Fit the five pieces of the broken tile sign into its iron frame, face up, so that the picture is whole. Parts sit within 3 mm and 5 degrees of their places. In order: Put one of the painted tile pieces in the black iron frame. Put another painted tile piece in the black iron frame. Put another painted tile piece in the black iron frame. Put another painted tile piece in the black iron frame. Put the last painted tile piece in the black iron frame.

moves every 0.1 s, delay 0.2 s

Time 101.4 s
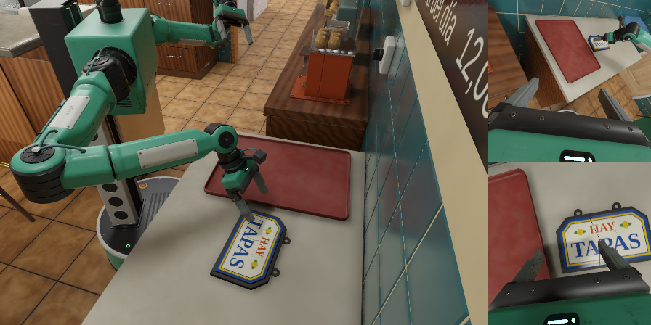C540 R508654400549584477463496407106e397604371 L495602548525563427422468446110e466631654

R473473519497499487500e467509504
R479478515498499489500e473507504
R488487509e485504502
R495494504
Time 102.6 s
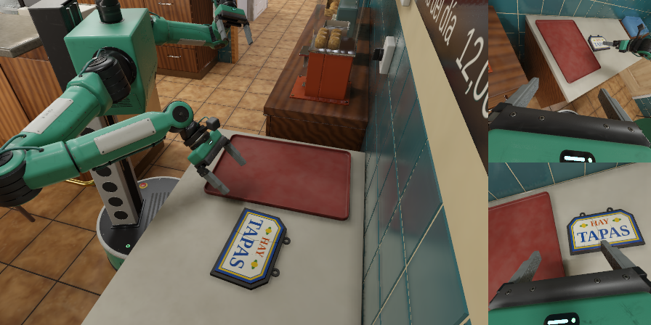C540 R496642408566571474464499407110e380608373 L495602548525563427422468446110e467631654

hold
hold
hold
hold
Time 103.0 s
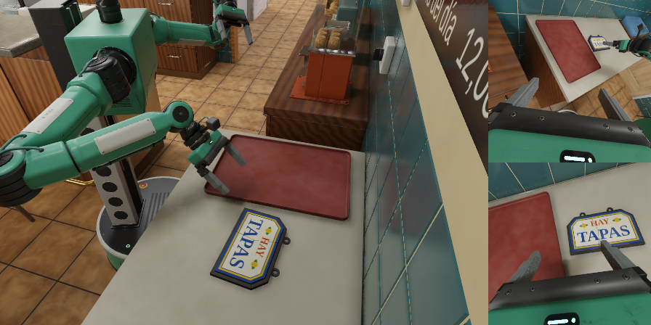C540 R496642408566571474464499407110e380608373 L495602548525563427422468446110e467631654

done
